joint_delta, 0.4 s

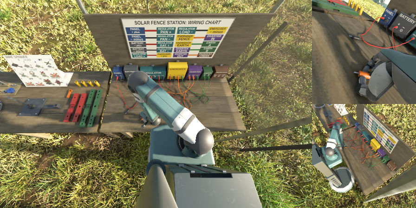R joints -48 69 132 -61 25, 288 295 -5, -12 24 -96, 88 47 1, 4, tips 17 33 105, 18 60 107, 7 44 68. Torso joints 786. Base. Head 0 64. Camera 2 173 896, 44 0 -90, 0 -100 0

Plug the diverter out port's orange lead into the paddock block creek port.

R508575494352726501t501499501i500499500m500501503 B500500500
